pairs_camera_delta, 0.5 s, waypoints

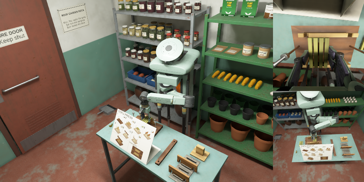R 87 253 1826, 10 84 53, -79 -26 55, 57. Base. Camera 2105, -10 -84 -53

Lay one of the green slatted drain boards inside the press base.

position x=+4 y=+30 z=+19 grip=-9 | base forward=+0 left=+0 turn_left=+0.0
